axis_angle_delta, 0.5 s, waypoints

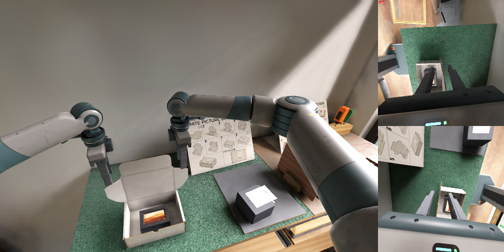R 657 -150 252, 0 -1 -100, -100 2 0, 45. L 657 135 251, 0 0 -100, 100 10 0, 44. Base. Camera 142 -26 758, 81 -24 -53, -29 -96 0

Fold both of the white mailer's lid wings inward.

right position: -0.1 -0.1 -4.2; rotation: -0.02 -0.06 1.00 2.8; gripper: 2.5
left position: -0.1 -0.1 -4.2; rotation: 0.14 0.99 -0.03 0.1; gripper: 2.5
base: 0.0 0.0 0.0
